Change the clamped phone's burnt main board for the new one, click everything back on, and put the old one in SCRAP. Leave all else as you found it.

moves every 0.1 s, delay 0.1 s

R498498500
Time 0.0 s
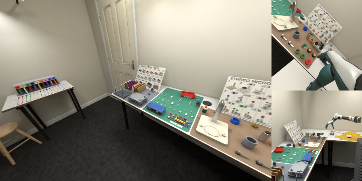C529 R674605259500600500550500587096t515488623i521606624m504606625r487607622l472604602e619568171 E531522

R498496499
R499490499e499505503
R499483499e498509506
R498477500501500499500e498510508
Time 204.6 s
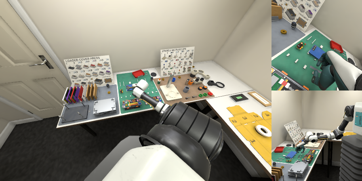C549 R503669392490599496470501595006t518532607i518562608m507543575r490540566l479539560e564620305 E453549

R508523513
R502523503
R500517499
R499510498
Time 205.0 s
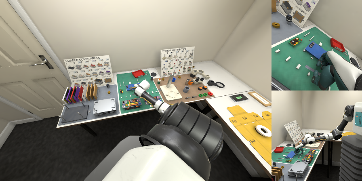C549 R506679397490599496469500595006t518532607i518562608m507543575r490540566l479539560e560620307 E453549

R500503499
hold
R500499499
hold
hold
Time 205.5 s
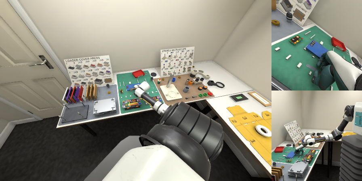C549 R506680398490599497469500595006t518532607i518562608m507543575r490540566l479539560e559621307 E453549

R499501499
R499503499
R500504499
R500503499
R500502499
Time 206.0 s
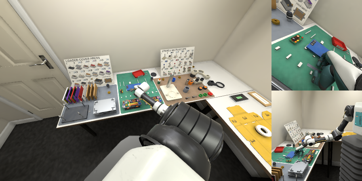C549 R506682397490599497469500595006t518532607i518562608m507543575r490540566l479539560e559621307 E453549

R499502499
hold
hold
hold
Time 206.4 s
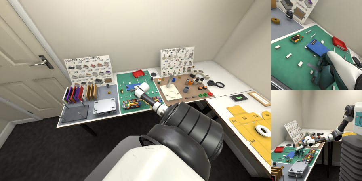C549 R506683398490599497469500595005t518532606i518562608m507543575r490540566l479539560e558621307 E453549

Rt500504500i501495500
hold
Ri501495500
Rt500502500i500495500
hold
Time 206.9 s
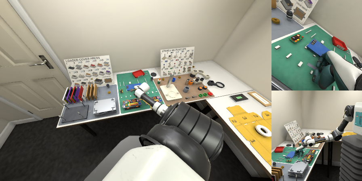C549 R506683398490599497469500595000t518535606i519557608m507543575r490540566l479539560e558621307 E453549

Rt500499499i500499499m500500499r500500499l500500499
Rt501501498i501498498m500500497r500500497l500500497
hold
R500499498t500503499i500497499m500500497r500500497l500500497
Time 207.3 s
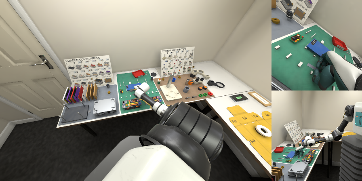C549 R506683398490599497469500595000t518535605i519556607m507543573r490540564l479539558e558621306 E453549

R500496498m500500497r500500497
R500494499m500500497l500501498
R499492500
R499492500m500500497r500501498l500501498
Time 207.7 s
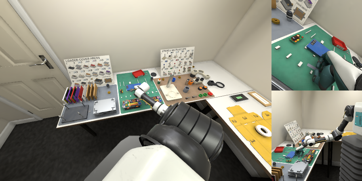C549 R506682397490599497469500595000t517535606i519556608m507544569r490540561l479540555e559621306 E453549

R500492499
R500494499
hold
hold
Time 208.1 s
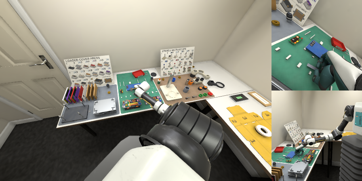C549 R506680397490599497469500595000t517535606i519556608m507544566r490541559l478540554e560621307 E453549

hold
R499489499
R499479498
R497471494500494499500
R494470488500486499500
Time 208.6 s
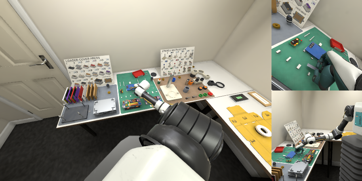C549 R506675397490599497469500595000t517535606i519556608m507544566r490541559l478540554e562619307 E453549

R490478481500476500500
R488489476500470500500
R487497474499468500500
R486499474499467500500
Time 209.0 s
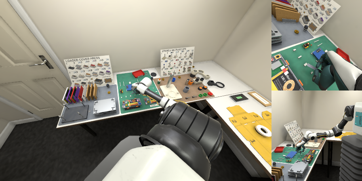C549 R502668390492600494439500579000t517535606i519556608m507544566r490541559l478540554e570614310 E453549

R485499474500467501500
R485499474500467501500
R486498474500466500500
R486498474499466500500
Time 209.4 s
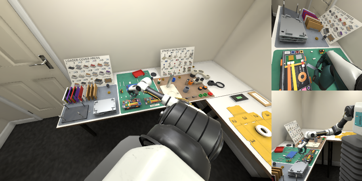C549 R497668379496600491411500545000t517535606i519556608m507544566r490541559l478540554e572611312 E453549

R485498474499467500500
R485499473499467500500
R486499475500469500500
R488499478499472501500
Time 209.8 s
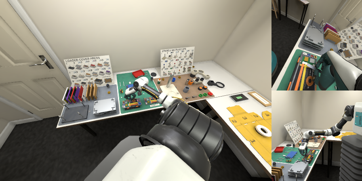C549 R492668369501599490400501501000t517535606i519556608m507544566r490541559l478540554e567613314 E453549

R491502484499479500500
R494506489500486500500
R497508493
R499506497500498500500
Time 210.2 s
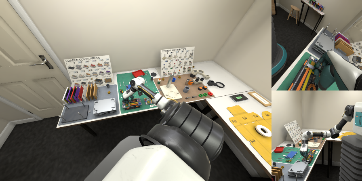C549 R489670363503599490403500474000t517535606i519556608m507544566r490541559l478540554e559616314 E453549

R500503499
hold
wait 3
R500500499
R500502499
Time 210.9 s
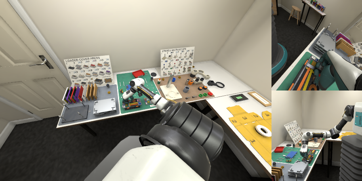C549 R489671363503599490403500474000t517535606i519556608m507544566r490541559l478540554e558617313 E453549

R500503499
R499502500
hold
hold
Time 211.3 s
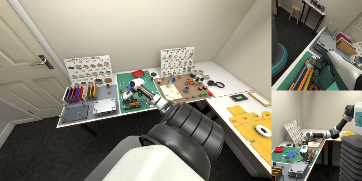C549 R489673363503599490403500474000t517535606i519556607m507544566r490541559l478540554e557618313 E453549

R500501499
R500502499
hold
Rm500501500r499501499
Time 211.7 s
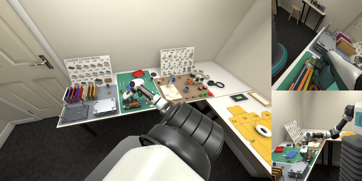C549 R489673363503599490403500474000t517535606i519556607m507544566r490541559l478540554e557618313 E453549

hold
hold
R499502499
R499503499
hold
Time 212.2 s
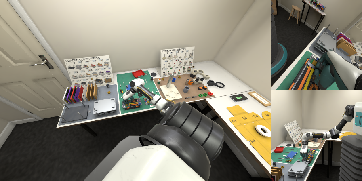C549 R489673363503599490403500474000t518535605i519555607m507544566r490542559l478541554e557618313 E453549

hold
R500504499
R500505499
R500505499
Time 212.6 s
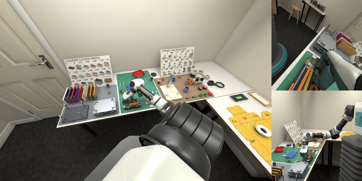C549 R489674363503599490403500474000t518535605i519555606m507544566r490542559l478541554e556618313 E453549

hold
hold
R500502499
R500500499
R499498499
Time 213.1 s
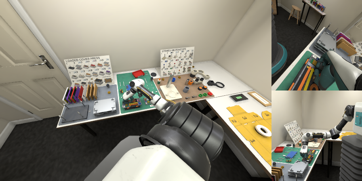C549 R489674363503599490403500474000t518535605i519555606m507544566r490542559l478541554e556618314 E453549

R499496499
hold
hold
hold
Rt500501499i500499499
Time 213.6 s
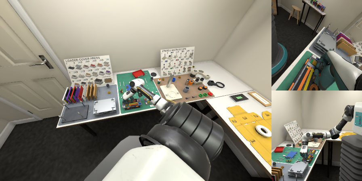C549 R489673363503599490403500474000t517535606i519555607m507544566r490542559l478541554e557618313 E453549

Rt500500499i500500499
Rt500498500i500502500
Rt500495501i499505500
Rt500496500
Rt500498500i499504500m500500501r500500501l500500501
Rt500501500m500499504r500500503l500500502
Ri500502500m500499505r500500504l500500503
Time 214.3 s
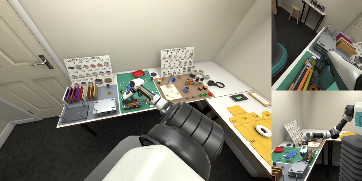C549 R489673363503599490403500474006t517531606i518560607m507544567r490542559l478541554e557618313 E453549

R500498499m500500505l500500502
R500495499m500500503r500500502l500500502
R500493499m499500503r500500502
R500493499r500500502l501500501
